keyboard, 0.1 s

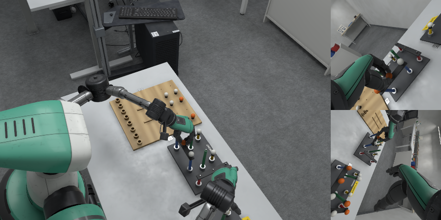R 202 883 395, 54 84 -4, -15 13 98, 96, tips 15 -12 123, 21 106 124, 4 106 125, -13 107 122, -28 104 102. L 79 1055 695, 2 100 0, -99 1 -11, 9, tips 13 -34 124, 25 -59 126, 6 -57 125, -10 -42 56, -22 -41 51. Base. Camera 1211, 0 78 63, 100 -1 0

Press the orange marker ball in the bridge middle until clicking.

L> r1 z2 thumb 0 1 0 index 0 -1 0 middle 0 -1 0
